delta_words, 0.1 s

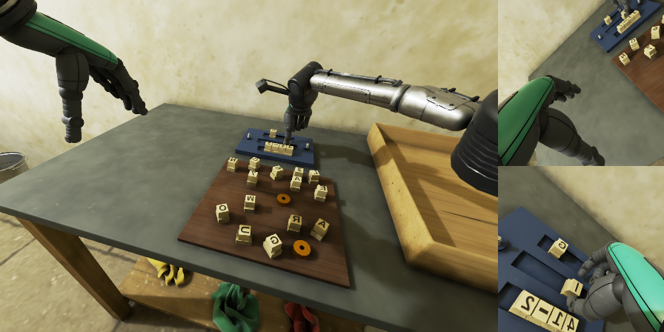R 147 283 564, 2 100 -1, 24 0 97, 20, tips 15 22 124, 15 71 126, 7 43 74, -10 41 66, -22 39 60. L -208 132 290, 0 100 0, -32 0 -95, 96, tips 15 12 123, 21 -106 124, 4 -106 125, -13 -107 122, -28 -104 102. Base. Head -10 14. Camera 328, 4 58 81, 100 -7 0

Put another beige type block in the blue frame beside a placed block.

R up 13 open 1t500499500i500500500m500500500r500500500l500500500 L right 0 B500500500
